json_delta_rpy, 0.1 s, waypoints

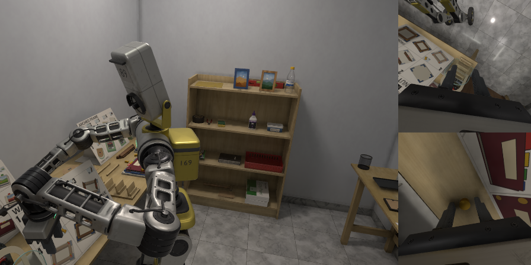R 547 -81 16, 0 0 -100, 72 -69 -1, 45. L 338 368 311, -5 -26 -97, 19 95 -26, 36. Base. Camera 149 1017 846, -25 -91 -34, -97 25 6

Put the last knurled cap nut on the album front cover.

{"right": {"position": {"x": 0.1, "y": 0.0, "z": 0.2}, "rotation": {"roll": -0.5, "pitch": -0.1, "yaw": 0.0}, "grip": 0.05}, "base": {"forward": -0.3, "left": 0.0, "turn_left": 0.0}}
